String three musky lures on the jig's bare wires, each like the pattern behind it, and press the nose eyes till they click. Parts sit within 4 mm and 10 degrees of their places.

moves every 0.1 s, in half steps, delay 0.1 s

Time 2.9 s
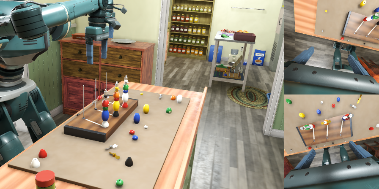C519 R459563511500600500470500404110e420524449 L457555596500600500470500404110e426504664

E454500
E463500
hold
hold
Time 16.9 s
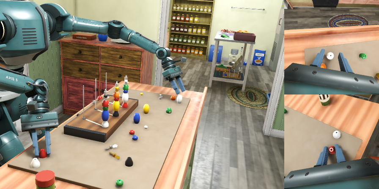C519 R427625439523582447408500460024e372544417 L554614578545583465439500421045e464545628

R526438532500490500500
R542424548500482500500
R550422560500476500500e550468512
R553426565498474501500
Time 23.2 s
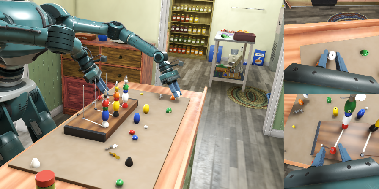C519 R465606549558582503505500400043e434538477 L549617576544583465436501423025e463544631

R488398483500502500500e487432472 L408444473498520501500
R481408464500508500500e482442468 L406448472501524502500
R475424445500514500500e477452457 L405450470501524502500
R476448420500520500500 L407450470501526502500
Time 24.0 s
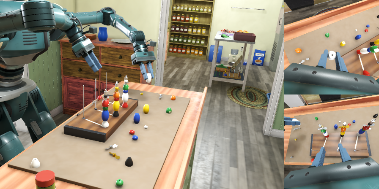C519 R457576525557581492485500401043e423520455 L509593565530582452415501448025e451529652

R489510388499532502500e448506432 L408448465500526500500
R486516391500534500500e445508437 L408450465498524501500
R484518392500536500500 L408454465499524502500
R480522393500536500500 L405460464501522502500
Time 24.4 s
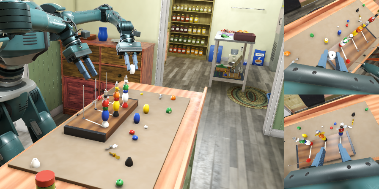C519 R455578500553582479462500407043e411521440 L489582558521582447407501465025e447526655

R477526396498536501500 L405468464500518500500e500478494
R471532398498536501500 L415486469500512500500e503480491
R470534400500536500500 L430502475501508502500e507488489
R466538402500534500500 L455516482
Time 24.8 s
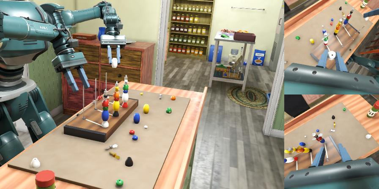C519 R449584477545582465439500421043e398525428 L469575551514583445403501477025e447522655

R465540404498532501500 L479522492
R461542407498532501500e430520469 L493516498
R460544410500530500500
R459548412500528500500
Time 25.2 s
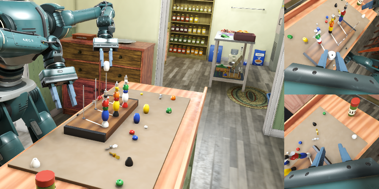C519 R441592456535582455421500439043e382531420 L463578548512583445402500479025e449522653

R457552415500526500500
R458554417500522500500
R462556422500518500500
R468556435498512501500
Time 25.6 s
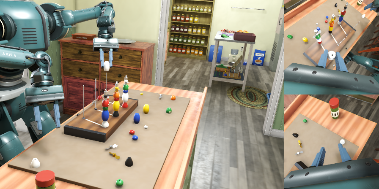C519 R431605435525582449410500457043e362538416 L463578548512583445402500479025e449522653

R475552451
R485542471500502500500 L500500500
R494530487
R499516496
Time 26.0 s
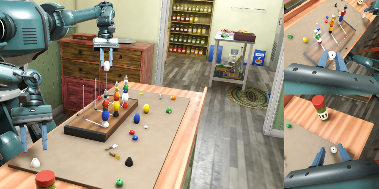C519 R426615426522582447408500461043e358540416 L463578548512583445402500479025e449522653

hold
hold
hold
L499506498
R500500500 L499510498
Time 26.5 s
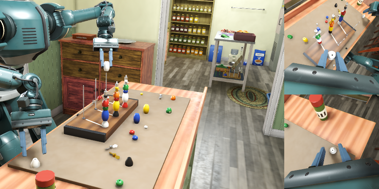C519 R426617425522582447408500461043e358540416 L463578548512583445402500479025e449522653

L500512500
L498512501
L500510500
L500510500
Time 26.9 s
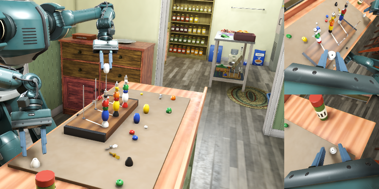C519 R426617425522582447408500461043e358540416 L462581548512583445402500479025e449523653

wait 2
L500500500
hold
L500502500
R500508500 L500514500
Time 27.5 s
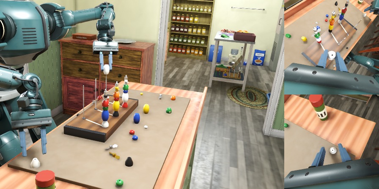C519 R426617425522582447408500461043e358540416 L462582548512583445402500479025e449523652

R500518500 L500530500
R500526500 L500548500
R500528500e515502500 L500562500
R500524500e517500501 L500568500
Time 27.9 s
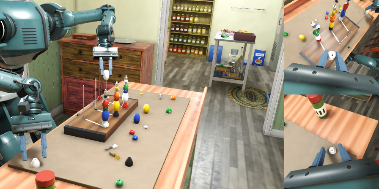C519 R426621425522582447408500461043e359541416 L462590548512583445402500479025e451526652

R500518500 L500566500
R500512500 L500558500
R500508500500500500460 L500548500e509518489
R500504500500500500460 L500534500
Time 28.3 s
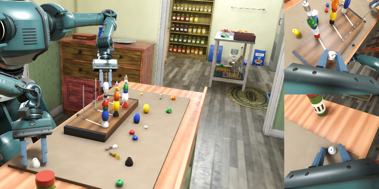C519 R426625425522582447408500461043e362542416 L462604548512582445402500479025e453533650

R498502501500500500460 L500520500500500500519
L501510502
hold
L500500500
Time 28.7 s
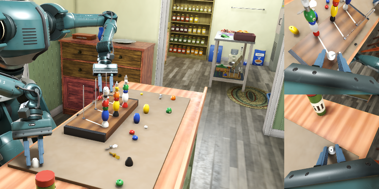C519 R426625425522582447408500461024e362542416 L462608548512582445402500479042e454535649

hold
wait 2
R504482505 L499480498
R509460516 L501456496500502500500
R519444536 L504428486499508498500
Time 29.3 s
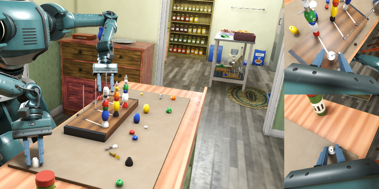C519 R426624426522582447408500461024e362542416 L462606548512583445402500479044e454534649

R533436555500498500500 L508412470500514500500
R539436568500492500500 L513416448502520499500
R543440575500484500500e561478509 L518430430500528500500e531456436
R544442577500476500500e562474512 L527448417500532500500e538474424
